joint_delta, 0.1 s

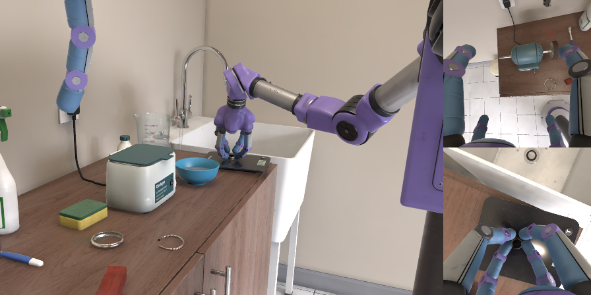R joints 36 34 62 160 107 -35, 669 -669 43, 17 -30 -94, -94 23 -24, 20, tips 0 -17 177, 18 0 176, 4 22 179, -24 -4 179. L joints 21 120 133 -105 83 -28, 471 415 425, 49 18 -85, 64 -74 21, 195, tips 0 110 179, 110 0 179, 0 -110 179, -110 0 179. Camera 95 673 442, 40 -88 -26, -90 -43 5

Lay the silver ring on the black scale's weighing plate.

R500500500500500500486t500500500i500500500m496493497r506504497
